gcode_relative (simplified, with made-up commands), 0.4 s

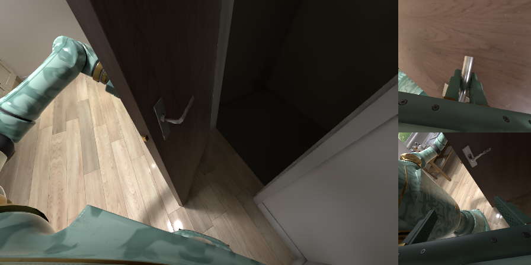R 334 -225 1210, -6 81 -58, 94 -15 -31, 110. L 484 283 1014, 15 -78 -61, 0 -62 78, 16. Camera 156 20 1323, 59 16 -79, 26 -96 0

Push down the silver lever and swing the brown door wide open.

T1 G91 G1 X0.1 Y0.0 Z0.0
T2 G91 G1 X19.5 Y90.7 Z0.0 A3.6 B-7.5 C-0.6 S0.5
